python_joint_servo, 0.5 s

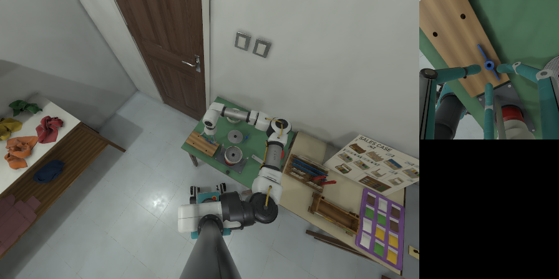R joints 91 33 -96 97 -93 83 -21, 506 -54 112, 1 0 -100, -8 -100 0, 32, tips 0 -23 199, 19 11 200, -19 11 199. Torso joints 318. Base. Camera 89 -11 1079, 39 -3 -92, -9 -100 0
arm.servo_j([1.593, 0.571, -1.672, 1.692, -1.630, 1.453, -0.364])
arm.gripper.move(0.032)
arm.move_thumb(0.000, -0.023, 0.199)
arm.move_index(0.019, 0.011, 0.200)
arm.move_middle(-0.019, 0.011, 0.199)
torso.move(0.318)
base.move(0.000, 0.000, 0.000)

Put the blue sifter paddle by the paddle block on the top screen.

arm.servo_j([1.511, 0.558, -1.709, 1.653, -1.702, 1.380, -0.373])
arm.move_thumb(0.000, -0.022, 0.200)
arm.move_index(0.019, 0.011, 0.199)
